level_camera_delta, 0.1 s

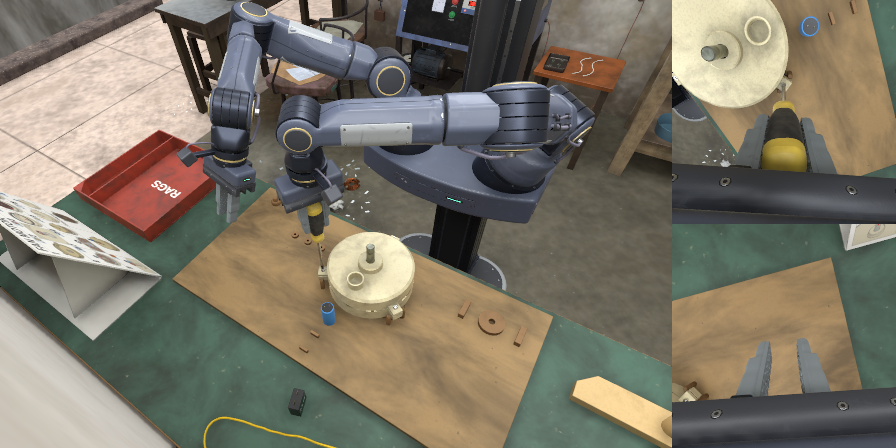R -268 627 601, -24 94 -25, -72 0 69, 24. L -79 601 539, 0 100 0, -91 0 -43, 29. Base. Camera 1673, -5 75 66, 100 7 0

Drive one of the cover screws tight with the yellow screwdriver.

R500500500 L500506501500508500471 B500500500
